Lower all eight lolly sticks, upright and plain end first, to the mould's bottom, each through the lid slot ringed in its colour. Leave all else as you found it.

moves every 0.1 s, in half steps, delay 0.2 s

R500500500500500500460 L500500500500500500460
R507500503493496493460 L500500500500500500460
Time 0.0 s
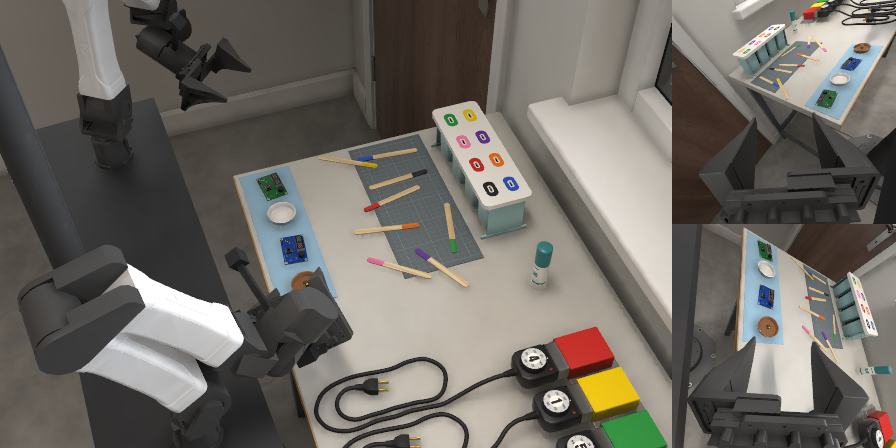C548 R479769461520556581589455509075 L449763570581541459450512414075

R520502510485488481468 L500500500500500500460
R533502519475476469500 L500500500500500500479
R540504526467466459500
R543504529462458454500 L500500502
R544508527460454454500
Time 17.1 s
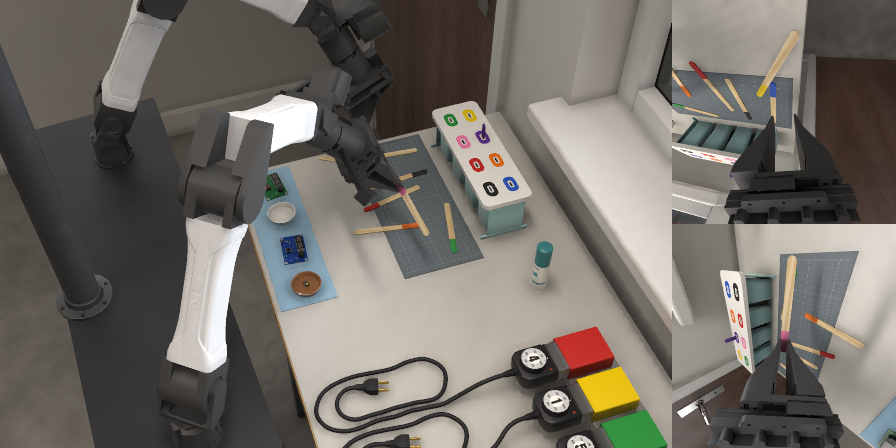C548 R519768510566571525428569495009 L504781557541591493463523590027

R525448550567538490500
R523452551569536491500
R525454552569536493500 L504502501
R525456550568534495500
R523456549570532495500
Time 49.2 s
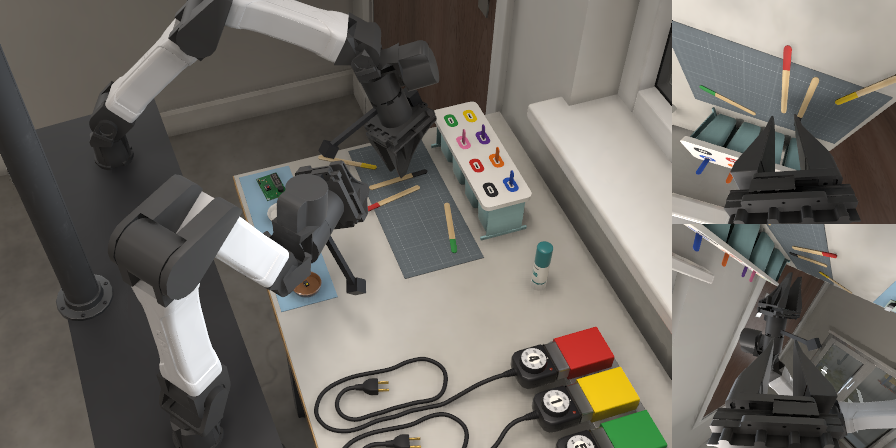C548 R502754495533513593411536527027 L520782528535594502440521577027

L502526500525508499500
L498518500
hold
hold
L495524503
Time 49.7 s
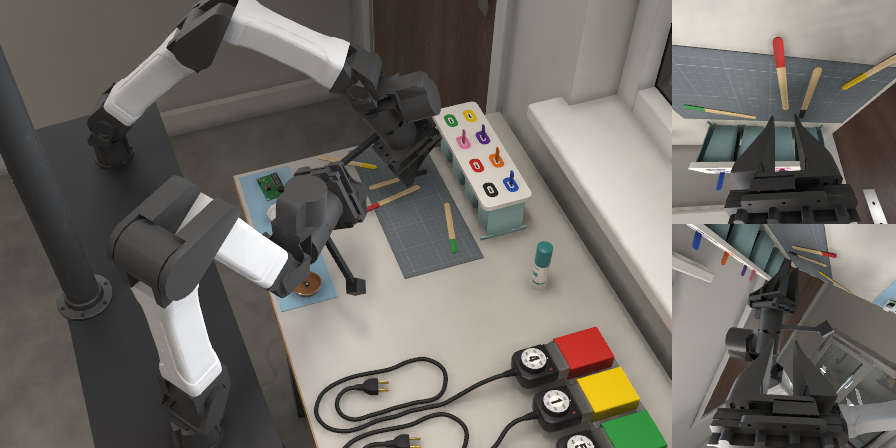C548 R502754495533513593411536527027 L522785527541589521448504586027

L493536503
L492540500502500502500
L496532501502500500496
L498526502502500500500
L499526504502500500496
L499526504
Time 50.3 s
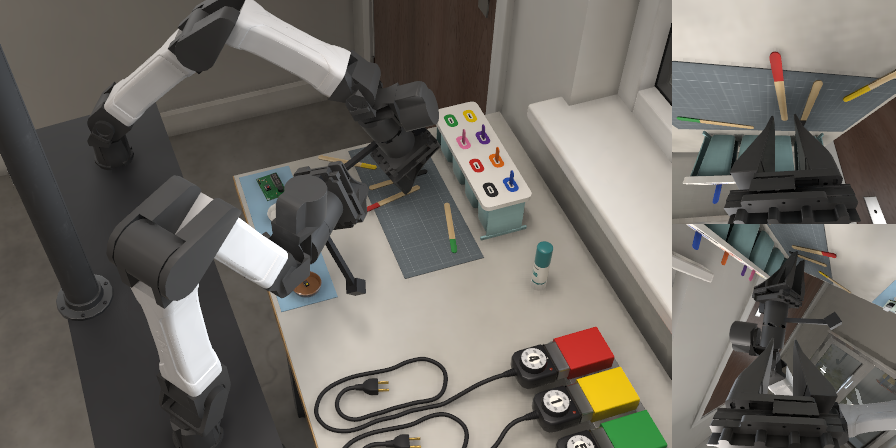C548 R502754495533513593411536527027 L521791528541589521448503586024

L498526502502500502496
hold
L497516504502500502496
hold
L496516497500500502497
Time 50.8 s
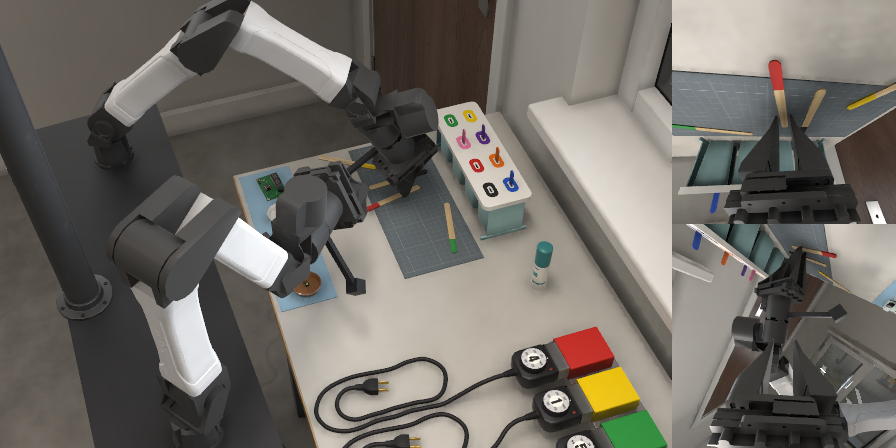C548 R502754495533513593411536527027 L522793528541588522448503586016

hold
L496518497500500502497
hold
hold
hold
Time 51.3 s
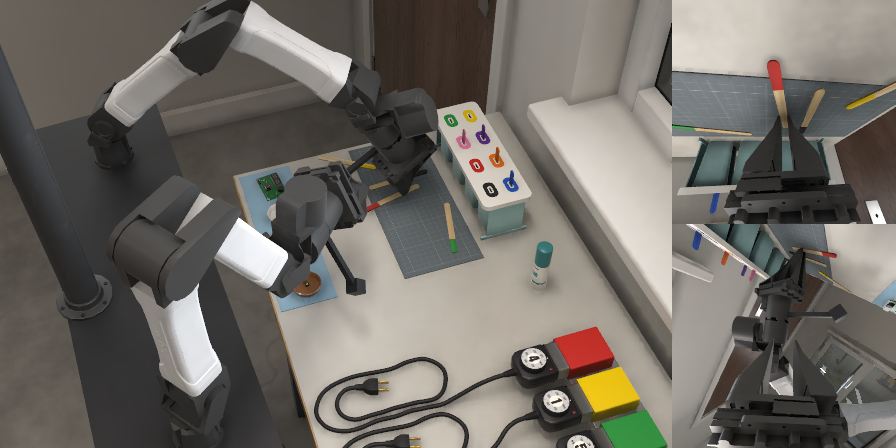C548 R502754495533513593411536527027 L522793528541588522448503585009

hold
L496494497493498503500
L493474495485496505500
L486460489466492510500
L482450486447486512500
L483446484436480514500
L481446482434478516500
L479448482435476518500
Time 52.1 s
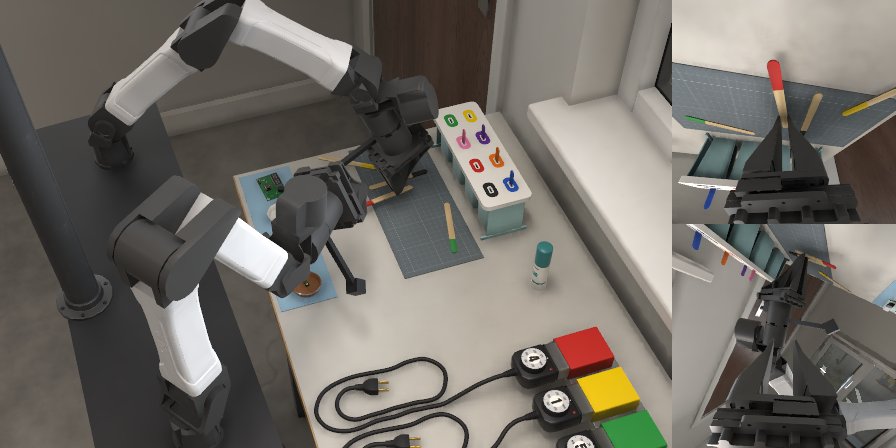C548 R502754495533513593411536527027 L518790527534594506443515581009

L479450482437476520500
L481452482439476523500
L481458482438478525500
L479468484439478531500
R497498504502498500500 L476474485438478535500
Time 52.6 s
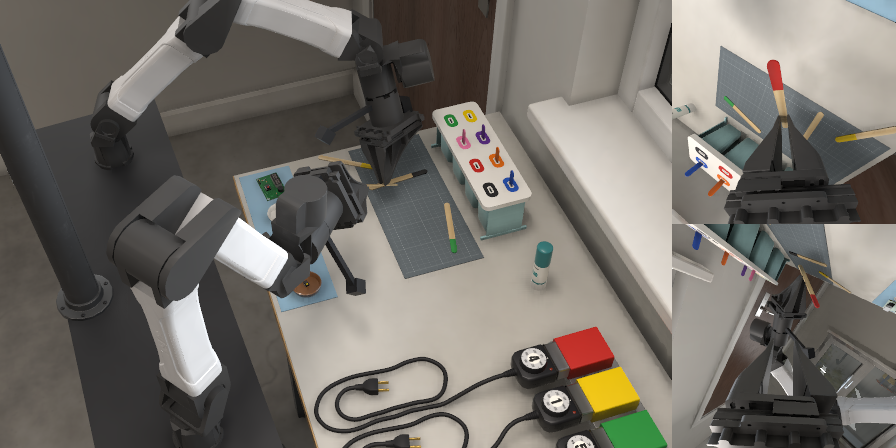C548 R502754495533513593411536527027 L513780522520590462425539554009

R491498527503490505500 L476476485442478538500
R486498550504482509500 L480474488444478538500
R483498568506478513500 L482476488453482534500
R479498565506480513500 L487482491464486528500
R485500544502486509500 L493492495481492517500
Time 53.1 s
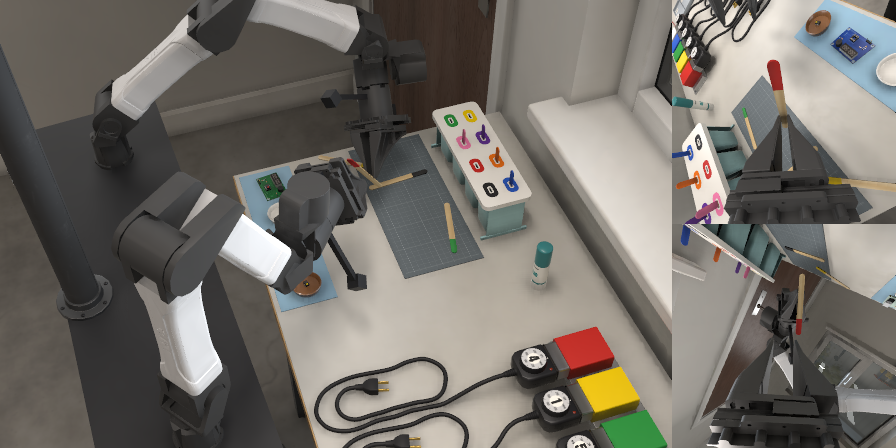C548 R500754499528512595408534522027 L507773518509567426409535521009

R492502521501492504500
hold
L498504502
R497500507
R501500516504500503500
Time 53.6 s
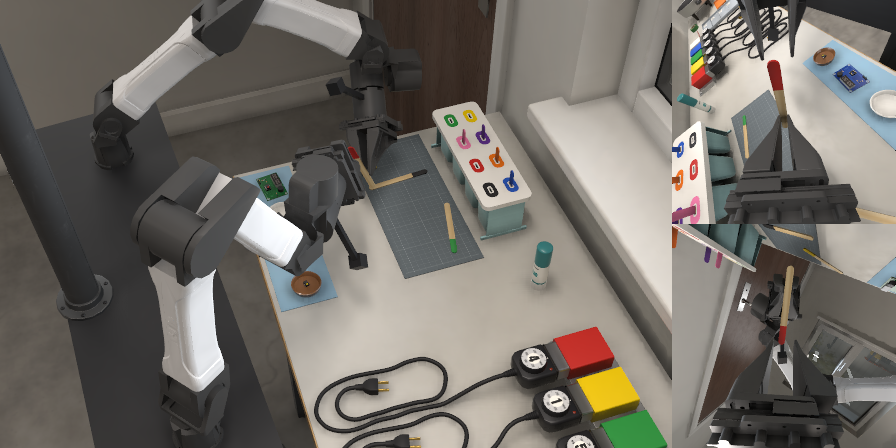C548 R498754507518511598405528514027 L506770517506556417404527511009

R505500529505500505496
R505502538
R507500538504500503496
R505500529
R504500521502500500496
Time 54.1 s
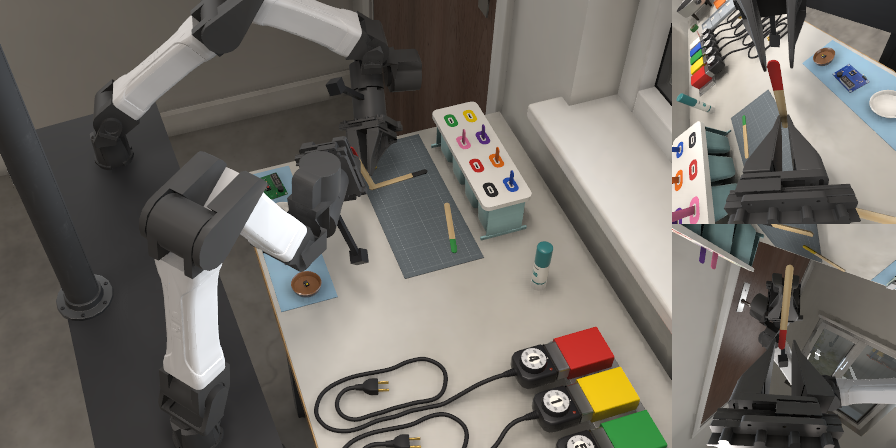C548 R499754512518509598404526515023 L506770517506556417404527511009

hold
R501498506500500500496
hold
R498500502500500500497
hold
